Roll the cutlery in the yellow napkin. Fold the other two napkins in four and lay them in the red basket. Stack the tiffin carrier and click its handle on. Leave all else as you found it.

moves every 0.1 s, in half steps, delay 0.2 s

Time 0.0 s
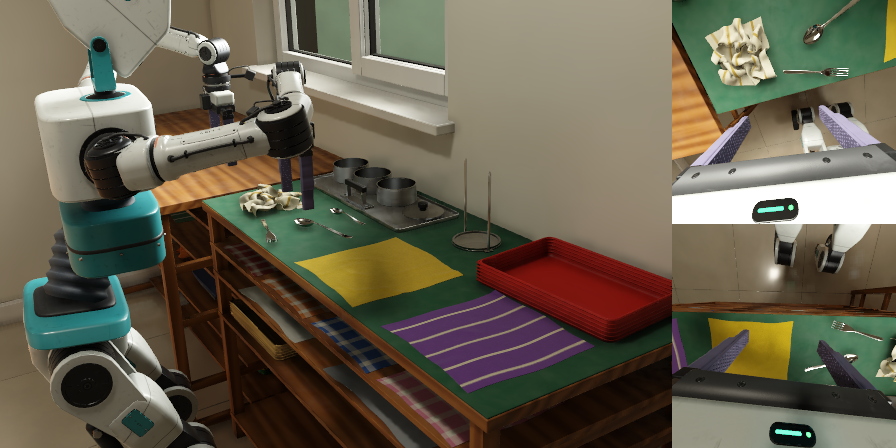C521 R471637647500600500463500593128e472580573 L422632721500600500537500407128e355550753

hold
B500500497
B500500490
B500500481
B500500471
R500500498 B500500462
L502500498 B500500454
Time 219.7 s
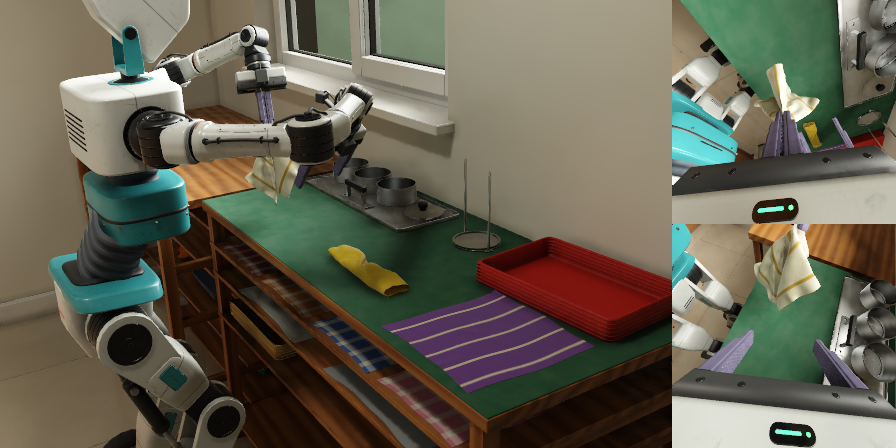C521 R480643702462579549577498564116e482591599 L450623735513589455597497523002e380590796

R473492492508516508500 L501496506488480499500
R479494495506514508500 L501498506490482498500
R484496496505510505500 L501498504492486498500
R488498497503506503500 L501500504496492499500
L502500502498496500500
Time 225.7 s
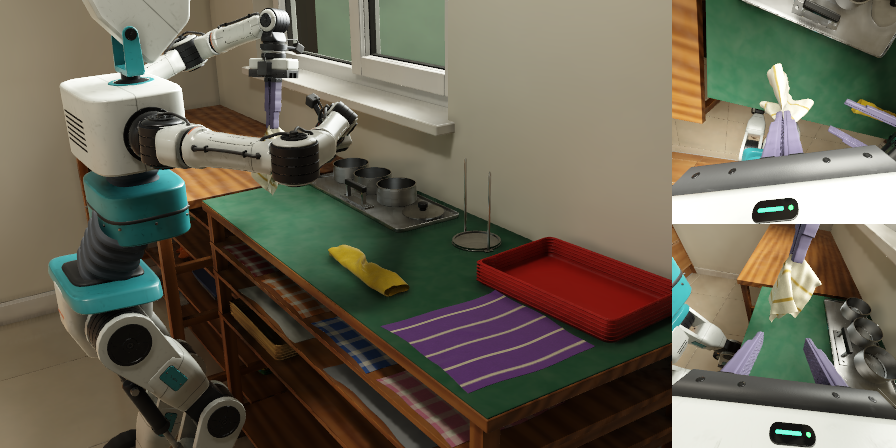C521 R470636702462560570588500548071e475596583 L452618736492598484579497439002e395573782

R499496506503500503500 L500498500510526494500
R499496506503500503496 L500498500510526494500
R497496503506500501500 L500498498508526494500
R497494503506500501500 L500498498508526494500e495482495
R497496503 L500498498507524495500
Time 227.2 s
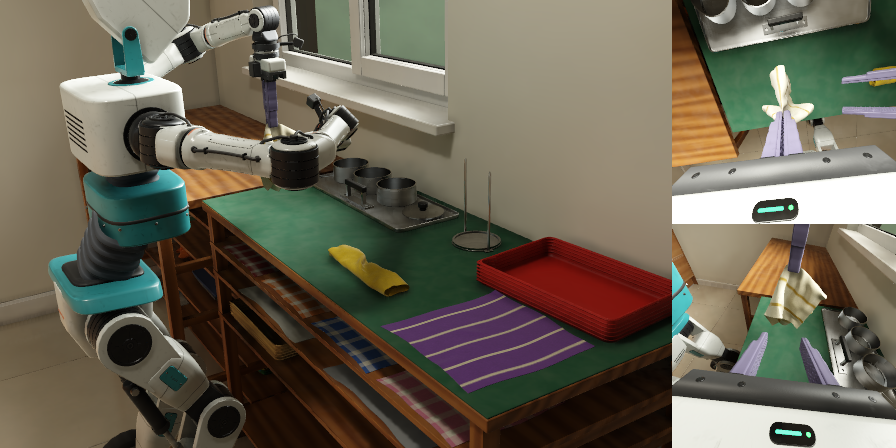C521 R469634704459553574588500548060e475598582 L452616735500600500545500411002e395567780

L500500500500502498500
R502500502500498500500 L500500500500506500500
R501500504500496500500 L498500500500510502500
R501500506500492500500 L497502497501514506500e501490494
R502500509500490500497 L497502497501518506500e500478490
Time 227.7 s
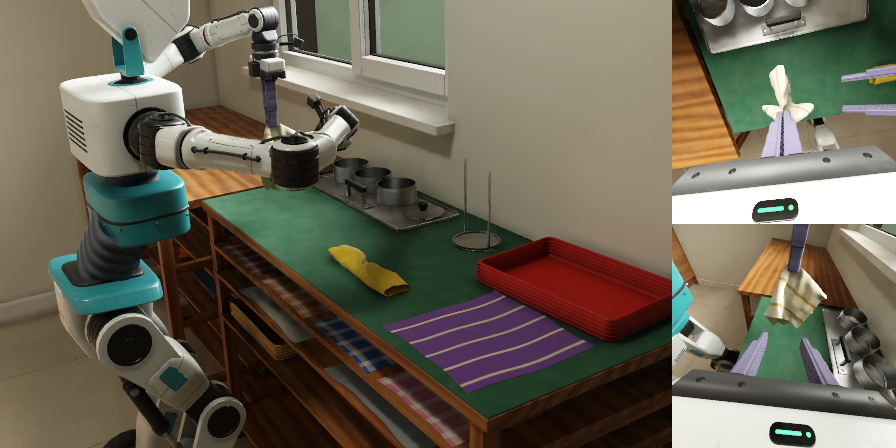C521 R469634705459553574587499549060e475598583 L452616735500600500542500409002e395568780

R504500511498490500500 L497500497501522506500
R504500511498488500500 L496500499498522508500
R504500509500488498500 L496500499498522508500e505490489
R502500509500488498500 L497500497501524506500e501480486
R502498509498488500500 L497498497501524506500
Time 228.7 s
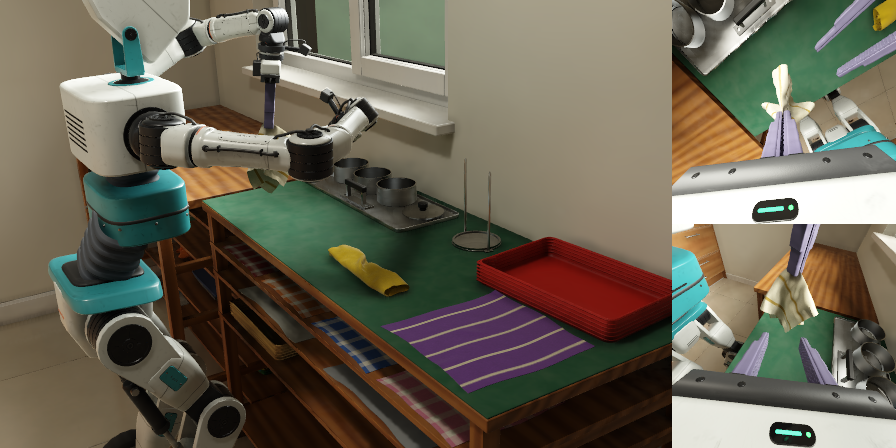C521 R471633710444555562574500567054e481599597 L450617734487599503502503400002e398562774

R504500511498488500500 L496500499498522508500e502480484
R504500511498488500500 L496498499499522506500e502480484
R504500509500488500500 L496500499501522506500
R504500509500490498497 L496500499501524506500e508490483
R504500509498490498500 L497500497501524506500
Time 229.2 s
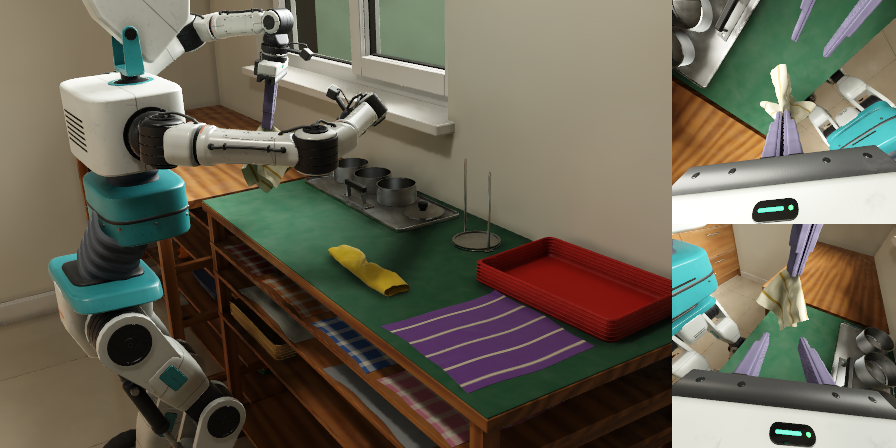C521 R472633713437556554566500575054e484599606 L449616733481598506480502402002e399558770

R504500509498488500496 L497498497501522506500e506488483
R504500509498490500500 L498500500501520506500e504486482
R503500507500492498500 L498500500499516506500
R501500504500494498500 L498500500499512504500e500490490
R503500505500496500500 L498500500500508502500
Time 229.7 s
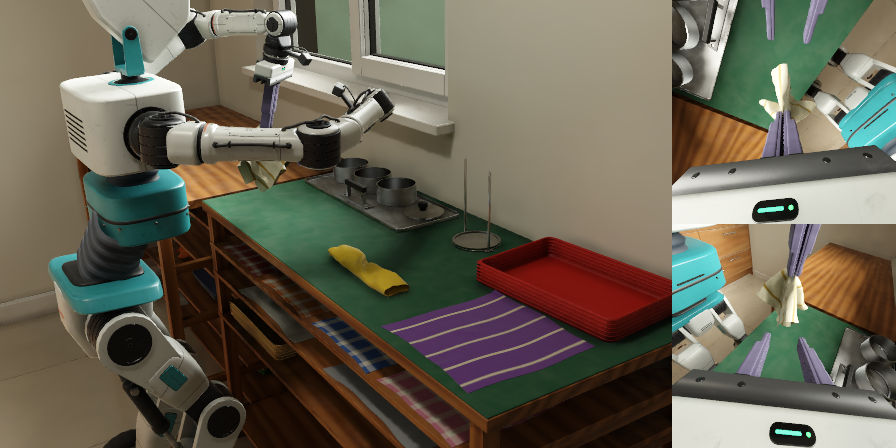C521 R473633715433557547558500582050e485599615 L448616733477597511460501408002e400555766

hold
hold
hold
hold
hold
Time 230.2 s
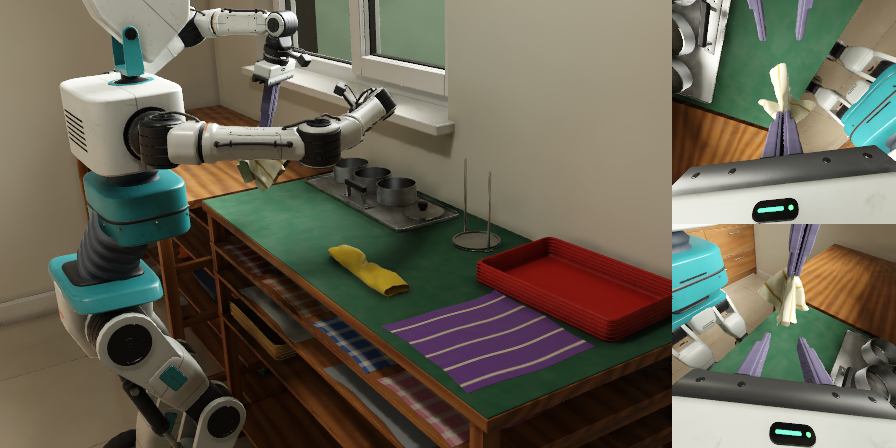C521 R474633716432557546555500583050e485599618 L448616733476596511455500410002e400554765

hold
hold
R498500498498502500500 L500500500500496500500
R498498498 L502500500500490500500
R499496496498506498500 L502500500500482500500e501496496
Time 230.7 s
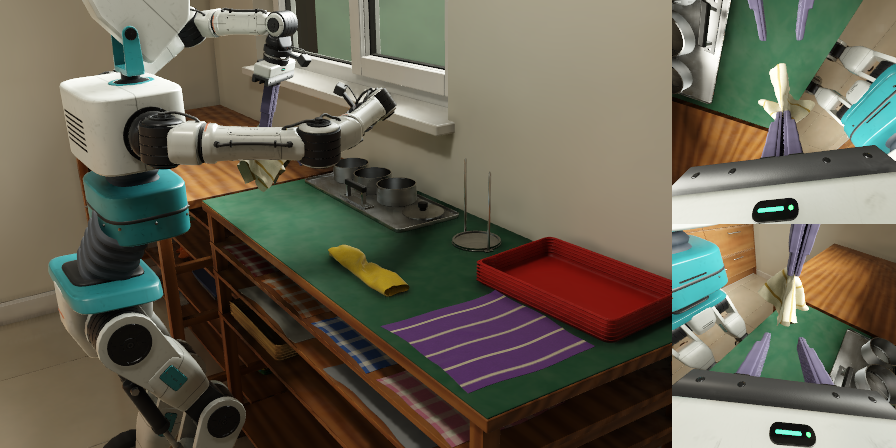C521 R474633716432557546556500583050e485599618 L448616733476596511456500410002e400554765

R497496495498508498500 L502500502500476502500
R495496495498508498500 L502498500500474500500
R497496495497508497500 L502500502500472500500
R497496495497510497500 L502498502500472500500
R495494493498510500500 L502498500500472500500
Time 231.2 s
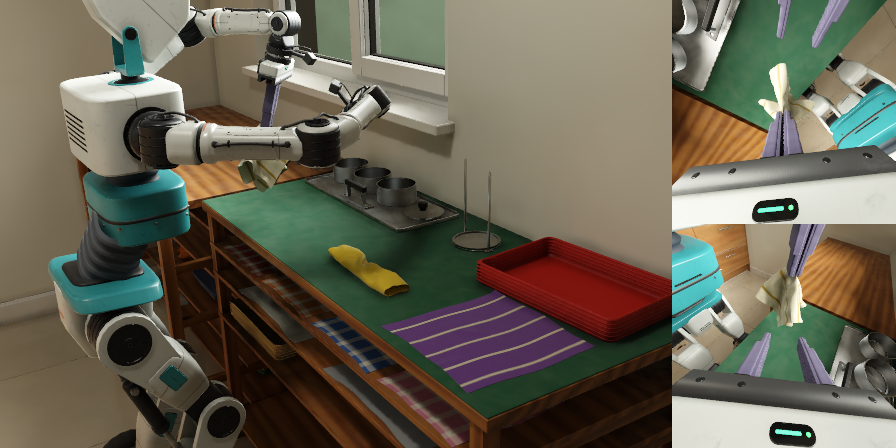C521 R473632714436559549561500579050e485597614 L448616733474596506475500403002e400554765

R495494493498510500500 L502500500500472500500
R497494495498510498500e497486479 L502500500500472500500e496494501
R497496495497508497500 L502498502500472500500
R497496493497508497503 L502498500500472500500
R497496493498510498500 L504500501500472500500
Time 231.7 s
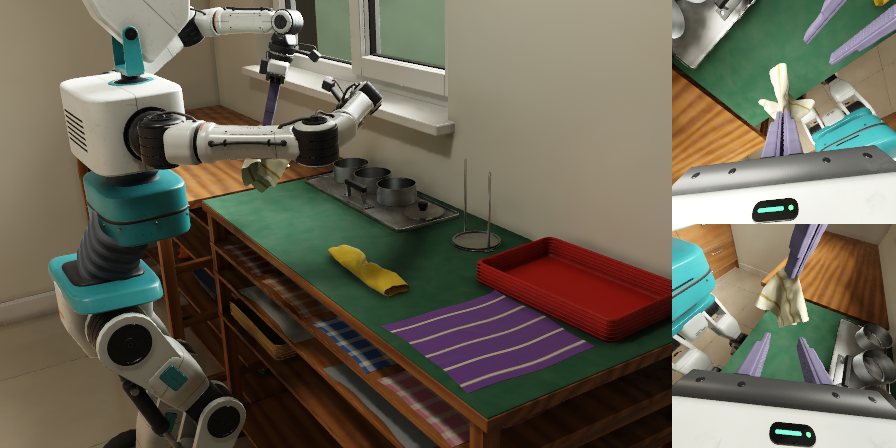C521 R472631713442562553568501573050e484595607 L449616734473596499502500400002e399554766

R497496493498510498500 L503500503500472500500
R497494495497508497500 L502498502500472500500
R497494495497508497500 L502498502500472500500
R495496493498510500500 L504500501500472502500e494494501
R495496493498510500500 L504500501500472502500
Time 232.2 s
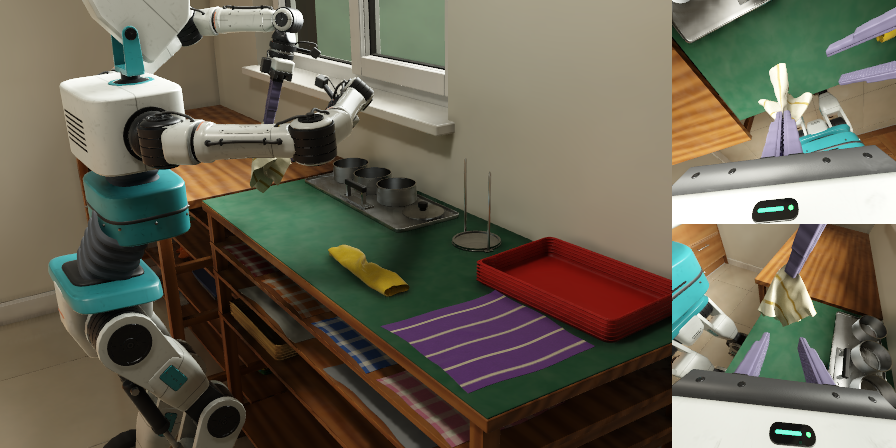C521 R471629711449565556574501567053e483593602 L450616734474596492529500404002e398554768

R497496493497508497500 L504498501500472500500
R497496495497508497500 L503498503500472500500
R497494495498510498500 L503500503500472500500
R497494493498510498500 L504500501500472500500
R497496493497508497500 L502498500500472500500
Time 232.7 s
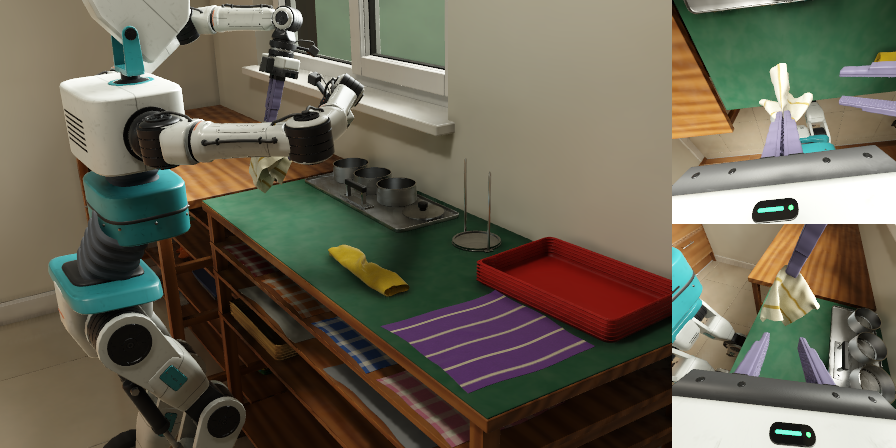C521 R470628710455567559580501560053e482591598 L451615735476596485554500416002e396553769

R497496493497508497500 L503498503500472500500
R495496493498510498500 L505500503500474500500
R497496493498510498500 L504498501500474500500e489490502
R497494493496508499500 L504498501500476500500
R497496495496506499500 L503498503500480500500
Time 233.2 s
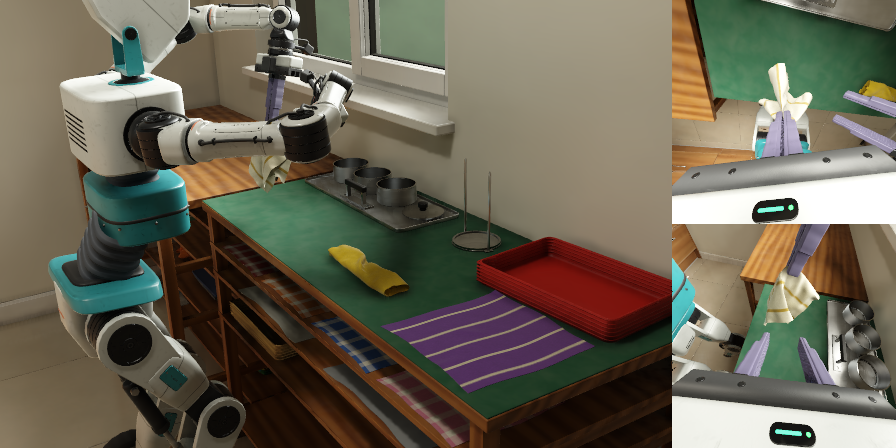C521 R469627708463569562585500552053e480589593 L452615735481596479574500433002e393552771

R498498498498504500500 L502500500500484500500
R500498498 L500500500500490500500
R500500498500502500500 L500500500500496500500
R500500500
hold
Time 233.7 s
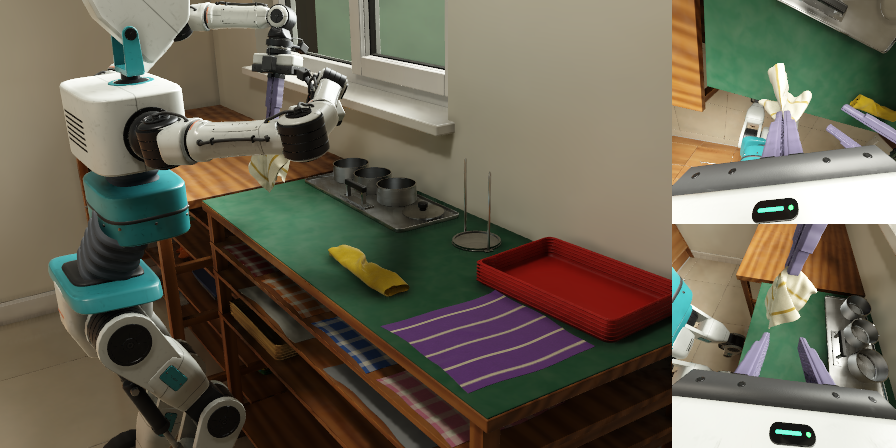C521 R469626707466571562588500548053e479587592 L452615735484596477583500445002e391551772

hold
hold
hold
hold
L502500500500502500500
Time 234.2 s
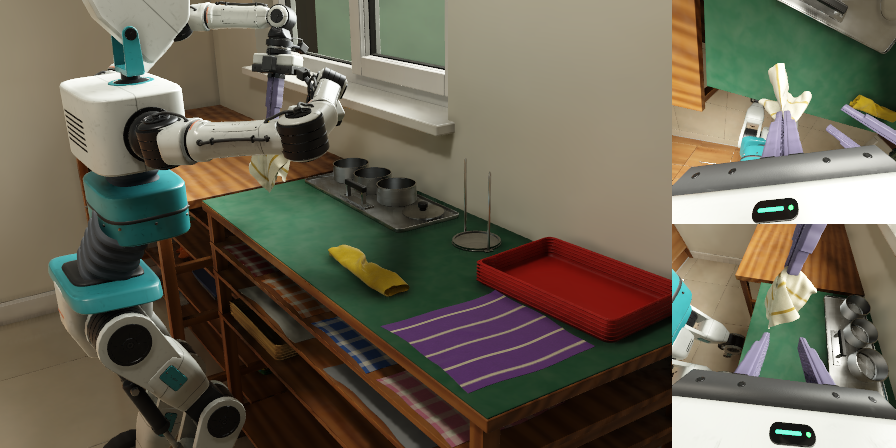C521 R469626707466571562588500548053e479587591 L452615735484596477583500445002e391551772

R498500502500498500500 L502500500500506500500
R498498502502496500500 L502500500500512500500
R499498504 L500500500500516500500
R499498504502498500500 L500500500500516500500
R497498503502496500500 L502500500500518500500
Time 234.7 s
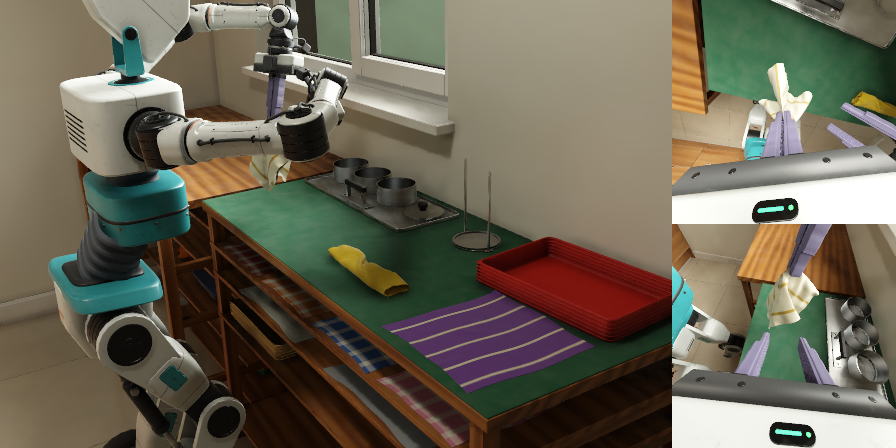C521 R469626707465570562587500549053e479587592 L453615735483596478579500439002e392551772

R497498503502496500500 L502500502500518500500
R499500504500496500500 L502500500500518500500
R499500504500496502500 L502500500500518500500
R497498503502496502500 L502500500500518500500
R497498503502496500500 L502500502500518500500e507498489
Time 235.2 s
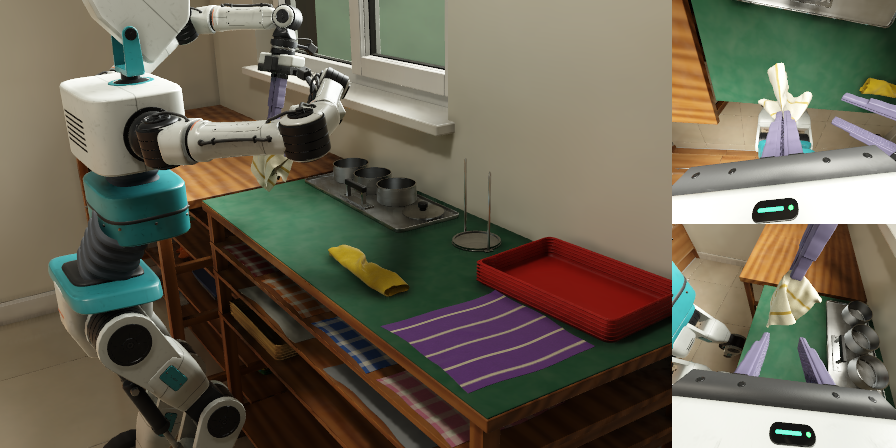C521 R468626708463570561585500552053e480588593 L453615735479596481568500427002e395553770

R497498503502496500497 L502500502502518500500
R499498504502496500500 L502500500502518498500
R499498504502496500500 L502502500500518498500
R497498505502496500500 L502500500500518500500
L502500500500518500500
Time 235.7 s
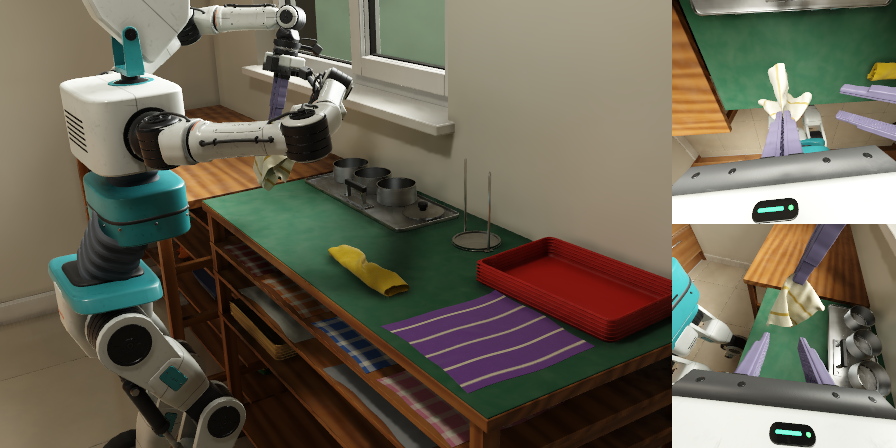C521 R468625709459568561583500555053e480589595 L453615736477596486554500416002e397553768

R499498504500496502500 L502500500500518500500
R499498504502496502500 L502500502500518500500
R497500503502496500500 L502500502500518500500
R497498503502496500500 L502500500500518500500
R497498503502496500500 L504500501500518500500
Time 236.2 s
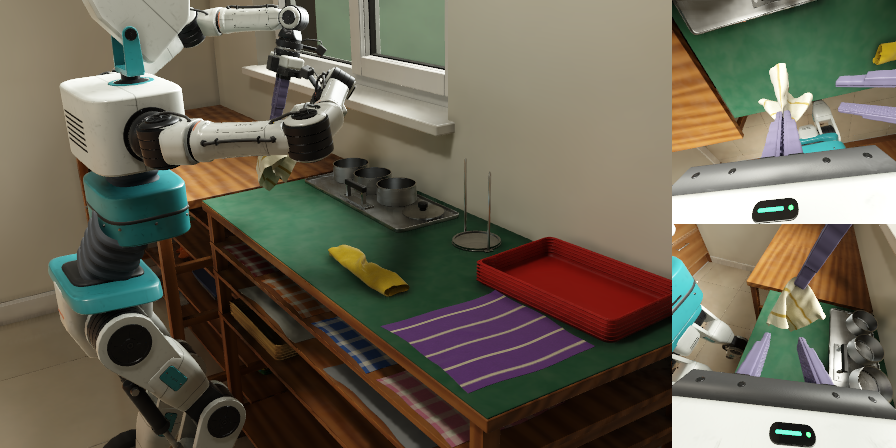C521 R467625710457567560581500558050e481589597 L454615736475596489539500408002e399554766

R499498504502496500497 L504500501500518500500
R499498504 L502500500500518500500
R497498503500496500500 L502500502500518500500e504496491
R497498503502496500500 L502500502500518500500
R499498504502496502500 L502500500500518500500
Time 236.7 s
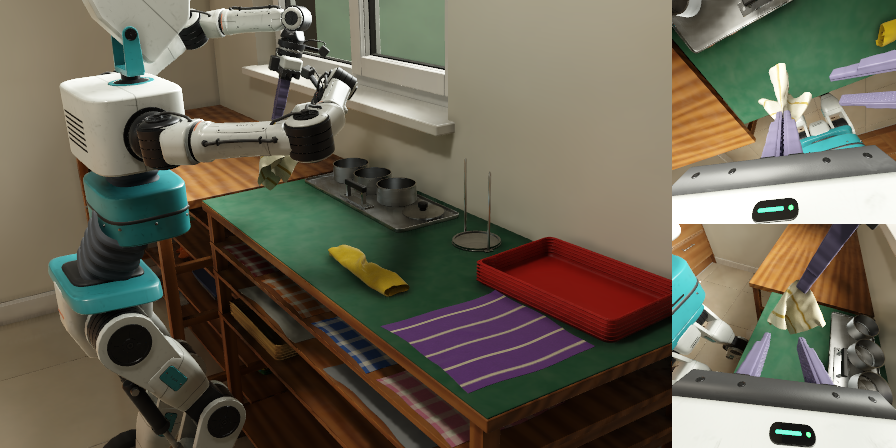C521 R467624711454566560579500561047e482590598 L455615736473596494522500402002e401555764

R499498504502496502500 L502500500500518500500
R497498503502496500500 L503500503500518500500
R497500503 L504500501500516500500
R500500502500498500500 L502500500500514500500
R500500502 L502500500500510498500
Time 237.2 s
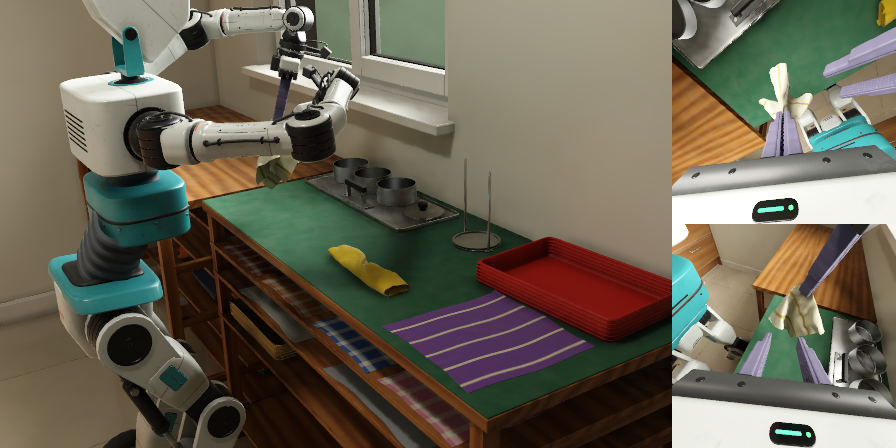C521 R466624712451565559577499564047e482590600 L455615737472596498505500400002e403555762

R500500502500498500500 L500500500500506498500
hold
L500500500
hold
hold
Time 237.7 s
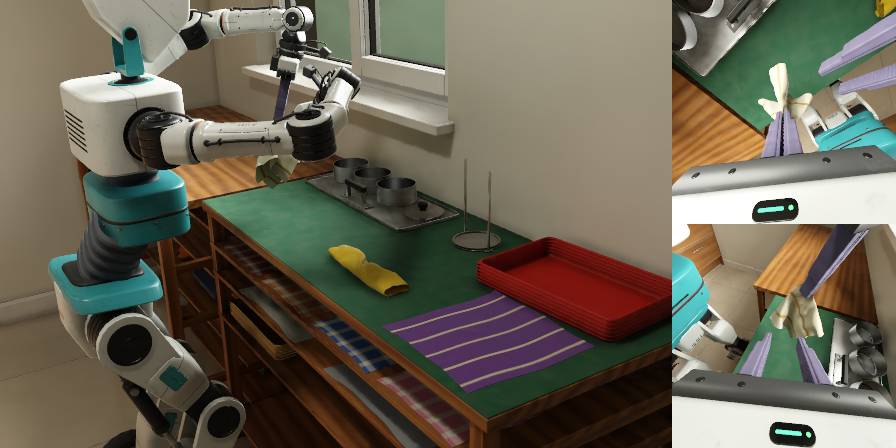C521 R466624713450565558576499565047e483590601 L456615737473596500498500400002e403556762

hold
hold
hold
hold
R493500505502500502500e500498500
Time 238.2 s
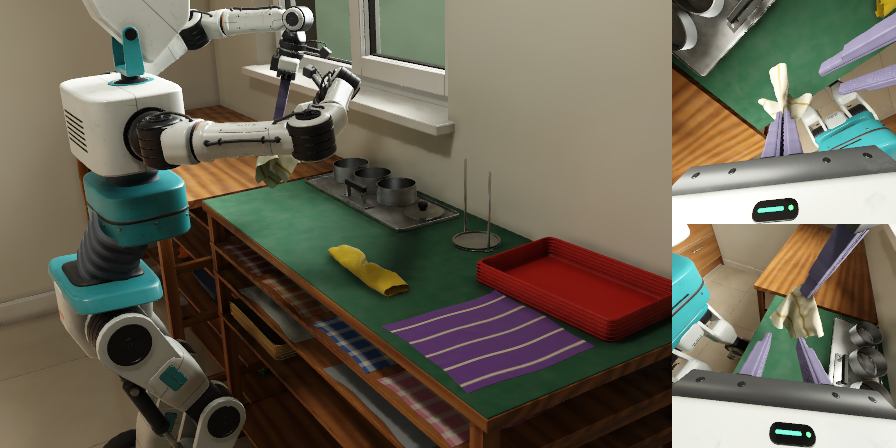C521 R466624713450565558576500565047e483590601 L456615737473596500498500400002e403556762

R486502509503498503500e501498504
R480506514505496503500
R475508519505496505500
R473510521506494508500
R470510522507494506500
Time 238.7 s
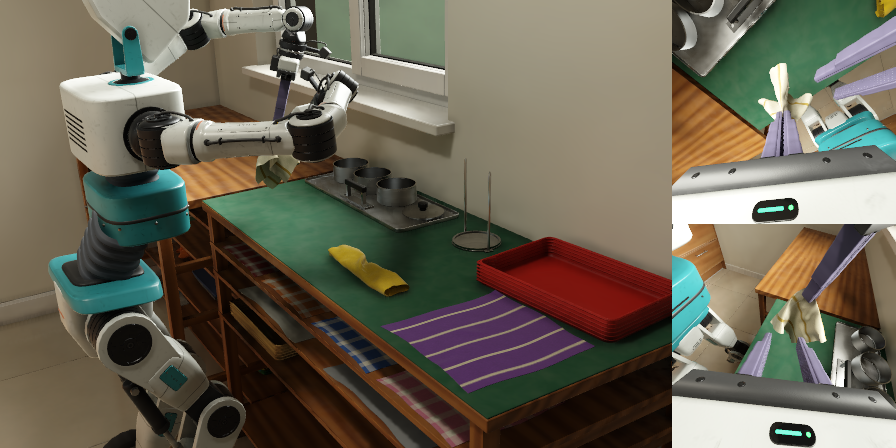C521 R462625715448562559574500567047e483591602 L456615737473596500498500400002e403555762

R472512522505496505500
R474514523505496505500
R477518521
R479518522
R480518518
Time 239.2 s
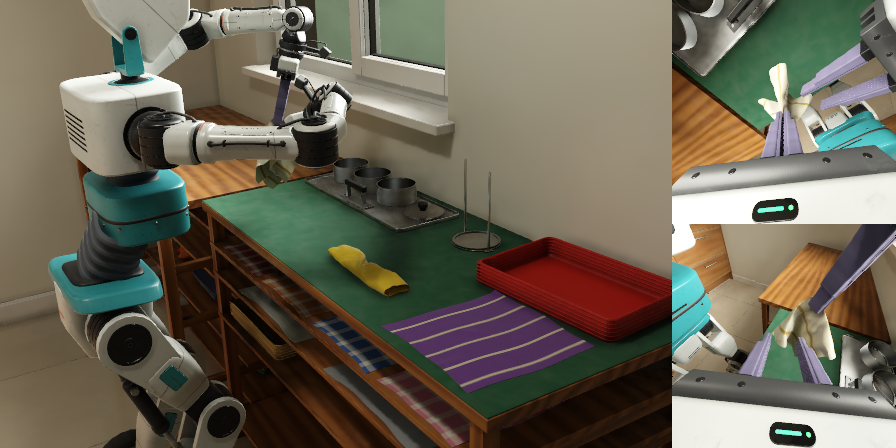C521 R455628721442556559571500570047e484595606 L456615737473596500498500400002e403555762

R484516515
R489512512
R494508507
R497504503
hold
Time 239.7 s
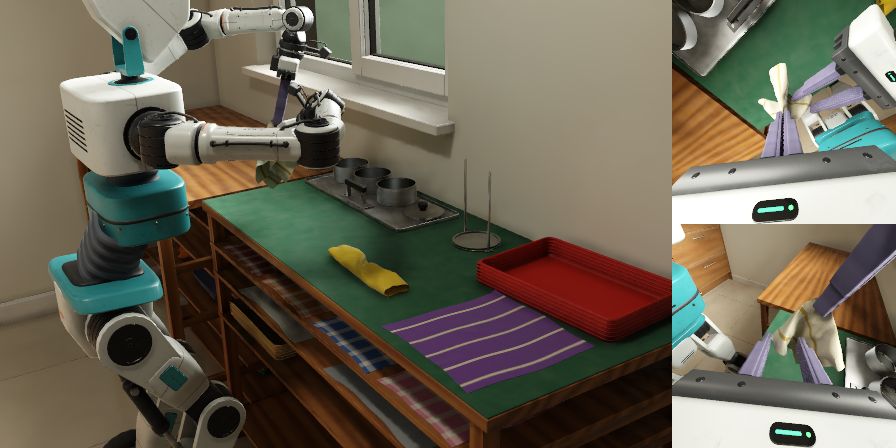C521 R450632725442556559571500570047e485597610 L456615737473596500498500400002e403555762

hold
hold
R500500500500500500460
R500500500500500500460
R500500500500500500460
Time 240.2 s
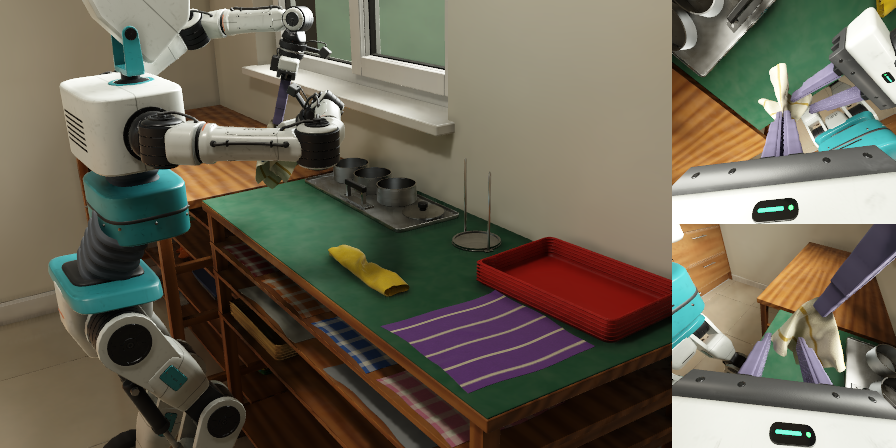C521 R450633726442556559571500570047e485597611 L456615737473596500498500400002e403555762

hold
R500500500500500500474
hold
hold
hold
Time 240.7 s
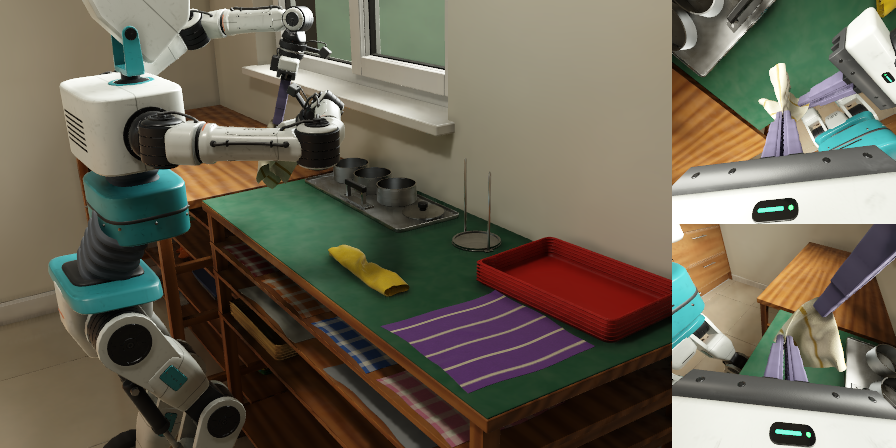C521 R450633726442556559571500570002e485597611 L456615737473596500498500400002e403555762

hold
hold
hold
hold
R503496495498502498500 L500500502498500498500
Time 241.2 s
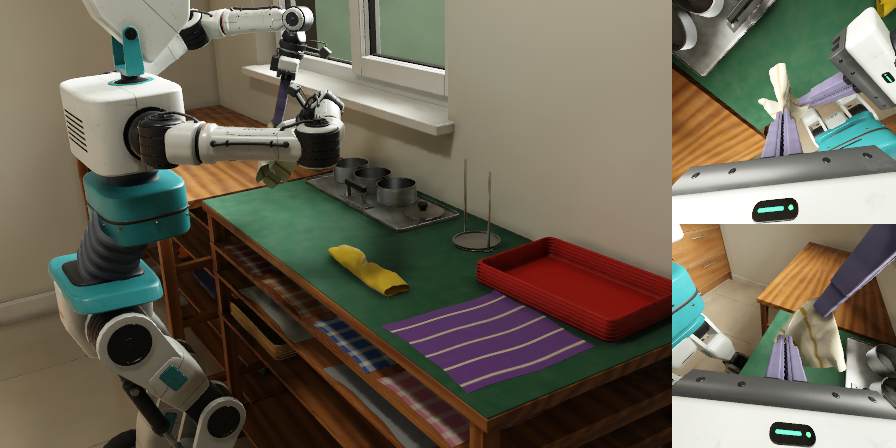C521 R450633726442556559571500570002e485597611 L456615737473596500498500400002e403555762

R508490490493504494500 L498500502493498494500
R514484485488506491500 L495500503490496490500
R517482481486508489500 L493500505487494487500
R517478481485508486500e496448491 L493498505485494484500
R516476483483508486500 L495498505486494482500
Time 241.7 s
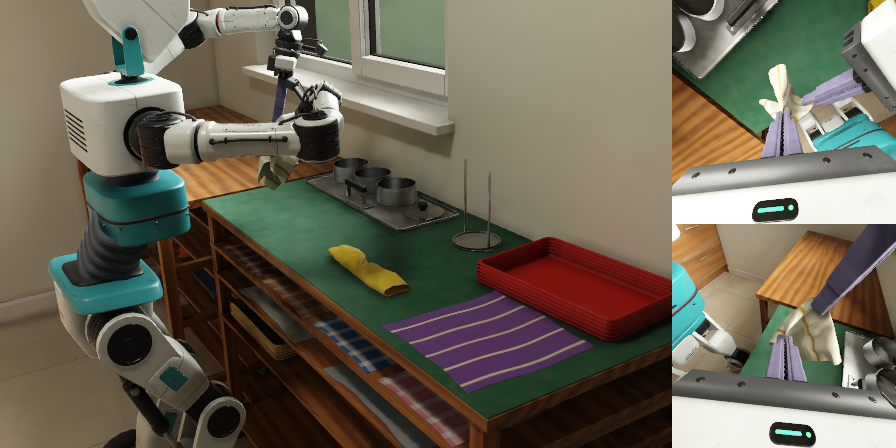C521 R452630723447562558574501567002e485593610 L455615737479598495500495400002e400555766

R514474485483508486500 L495500505486494482500e455500543
R513474487483510484500 L495500505485494484500
R512474490481510485500 L494498507485492484500
R510472494480510487500 L496498507485492484500
R509470496480510487500 L496500509485492484500
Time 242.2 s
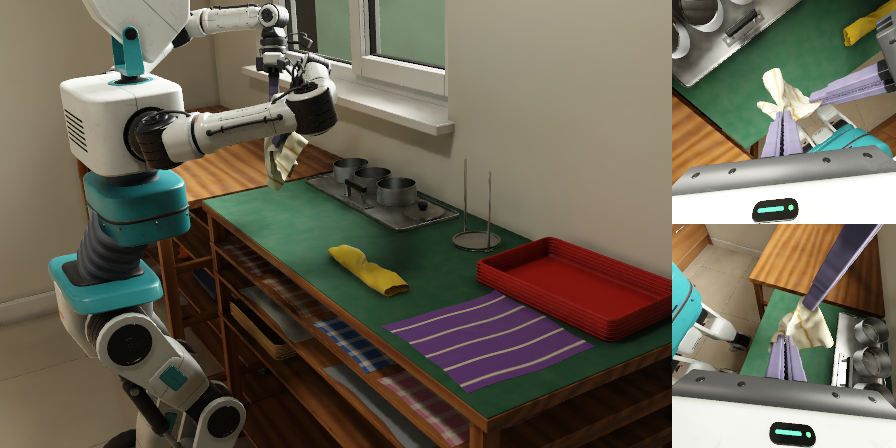C521 R456623719462577551580500560002e483580610 L454615738496598479504479402002e388556779

R511468496480508487500 L496502507485492486500
R509466496480508487500 L494502507487492487500
R509466498482510488500 L496502507487492487500
R509468498484510488500 L496504509489492487500e460514524
R509472496486508491500 L496504509490492490500
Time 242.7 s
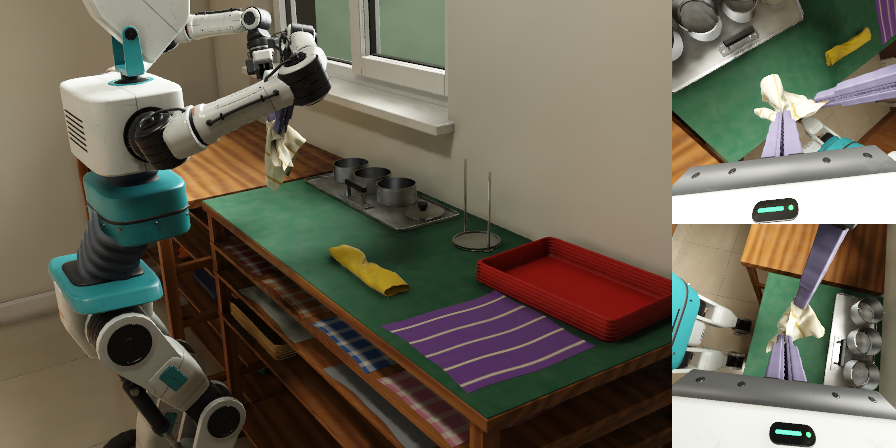C521 R458615719475589539585501553002e480567618 L453615738513593465508464407002e376561789

R507478495489504493500 L496506509495496493500
R507482495493502496500 L496508509498498498500
R507488495497502497500
hold
hold
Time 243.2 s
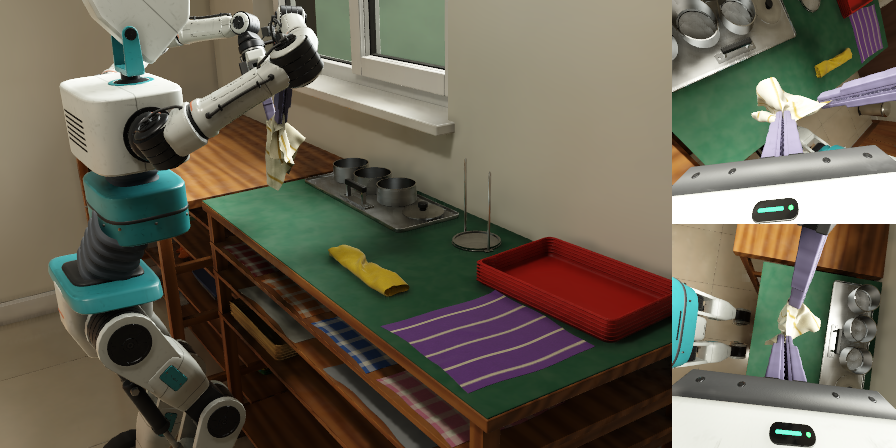C521 R459609719483594531587500549002e477559625 L453614738523587457509454411002e368564794

hold
hold
L500500500500500500500
hold
hold
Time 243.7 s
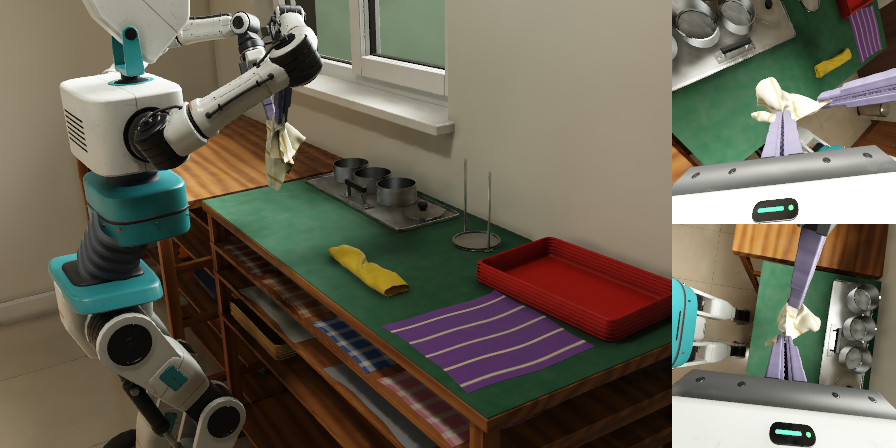C521 R459609719484594530588500548002e477558625 L453614738523587457509454412002e368564794

R503496497
L500500500500500500500
hold
hold
hold
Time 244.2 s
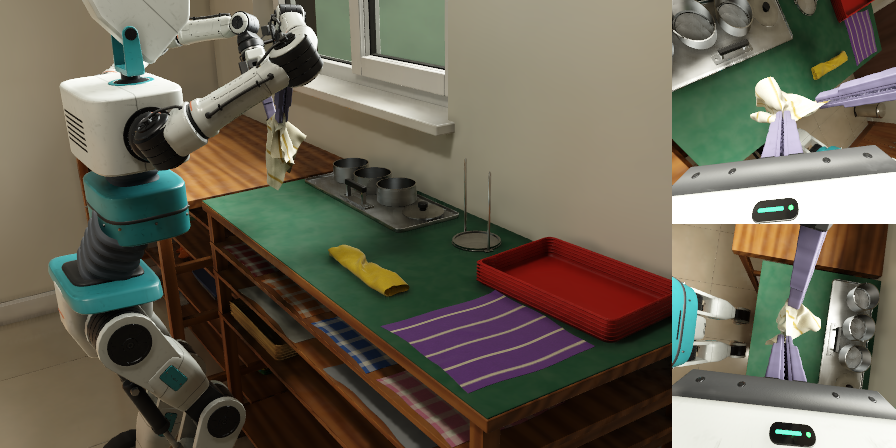C521 R460609719484594530588500548002e477558625 L453613737525586455509452413002e367565794

L500500500500500500500
hold
hold
hold
hold
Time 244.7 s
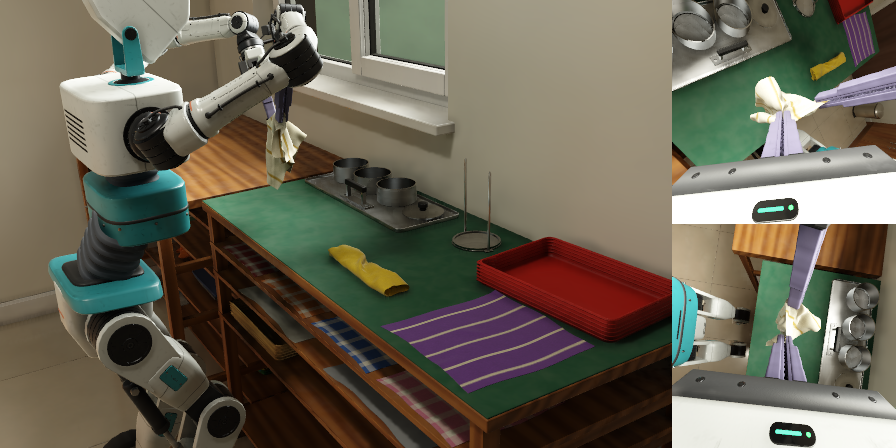C521 R460609719484594530588500548002e477558624 L453612737525586455509452413002e367565794

L500502502502500500528
hold
hold
hold
hold
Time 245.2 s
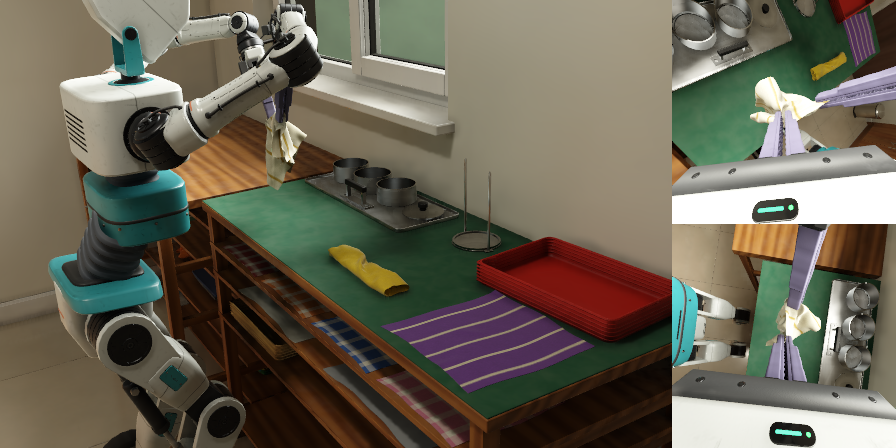C521 R460609719484594530588500548002e477558624 L453613737525586455509452413017e367565794

hold
hold
hold
hold
hold
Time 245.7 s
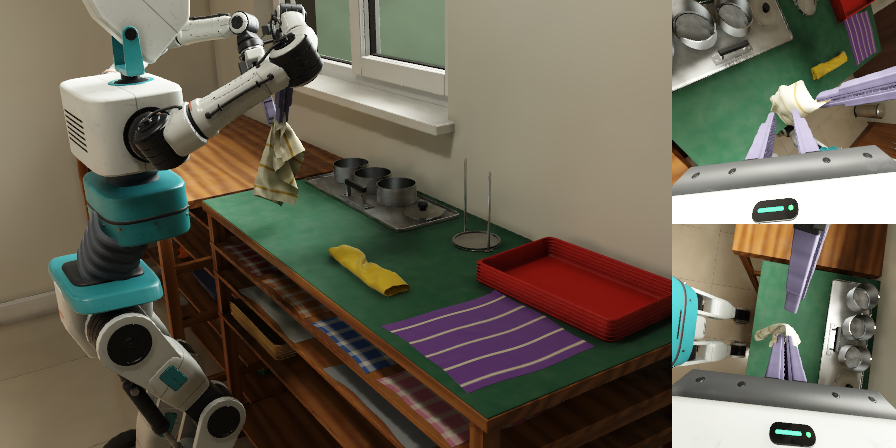C521 R460609719484594530588500548002e477558624 L453613737525586456509452413030e367565794

hold
hold
hold
R500498500498500500500 L495508511498504498500
R502494498494500499500 L490516524497508493504
